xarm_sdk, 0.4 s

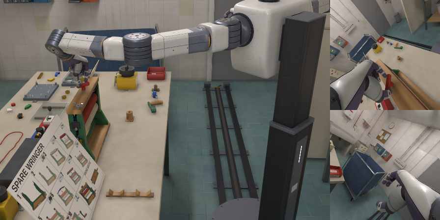R 575 -440 333, 49 -4 -87, 87 -8 49, 52, tips 15 13 124, 24 80 125, 7 80 125, -10 40 66, -22 39 59. L 504 584 297, 0 -1 -100, -48 88 -1, 22, tips 14 -20 124, 16 -71 125, 6 -43 75, -10 -40 66, -22 -39 60. Base. Camera -773 1296 882, 66 -60 -45, -68 -73 -2
right.set_servo_cartesian([575.3, -439.7, 332.5, 150.4, 0.0, 85.0])
right.set_gripper_position(457)
right.move_thumb(15.3, 13.4, 124.3)
right.move_index(23.8, 79.8, 125.1)
right.move_middle(6.6, 80.3, 125.2)
right.move_ring(-9.7, 40.2, 66.1)
right.move_little(-21.8, 38.9, 59.2)
left.set_servo_cartesian([504.3, 584.4, 297.3, -179.5, -0.2, -151.3])
left.set_gripper_position(193)
left.move_thumb(13.5, -20.3, 124.1)
left.move_index(15.7, -71.1, 125.2)
left.move_middle(5.9, -43.1, 74.6)
left.move_ring(-9.9, -40.1, 66.1)
left.move_little(-21.6, -39.0, 59.7)
base.move(0.0, 0.0, 0.0)

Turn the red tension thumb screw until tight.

right.set_servo_cartesian([573.7, -440.4, 333.3, 150.3, 0.0, 85.0])
right.move_thumb(15.4, 13.5, 124.3)
right.move_index(23.8, 80.7, 125.0)
right.move_middle(6.5, 80.8, 125.1)
right.move_ring(-9.7, 40.3, 65.6)
right.move_little(-21.6, 38.8, 59.3)
left.set_servo_cartesian([503.2, 584.1, 310.4, -180.0, 0.1, -148.5])
left.set_gripper_position(165)
left.move_thumb(13.7, -23.0, 124.5)
left.move_index(15.3, -70.7, 125.5)
left.move_middle(5.8, -43.1, 74.8)
left.move_little(-20.5, -39.0, 59.8)
